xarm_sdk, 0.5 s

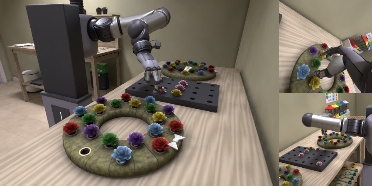R -193 -514 977, -1 0 -100, -67 -74 1, 59, tips 12 3 104, 20 75 106, 5 75 105, -8 34 55. Base. Camera -698 -695 1177, 84 38 -39, 41 -91 1
arm.set_servo_cartesian([-193.4, -513.7, 977.0, 179.6, 0.2, -41.9])
arm.set_gripper_position(624)
arm.move_thumb(12.5, 3.4, 104.3)
arm.move_index(19.8, 75.4, 105.7)
arm.move_middle(4.9, 75.1, 105.4)
arm.move_ring(-8.2, 33.7, 55.4)
base.move(0.0, 0.0, 0.0)

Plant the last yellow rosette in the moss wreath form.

arm.set_servo_cartesian([-62.3, -559.5, 942.0, 179.8, 0.2, -24.6])
arm.set_gripper_position(626)
arm.move_index(19.7, 75.3, 105.7)
arm.move_middle(4.8, 75.3, 105.5)
arm.move_ring(-8.3, 33.6, 55.0)
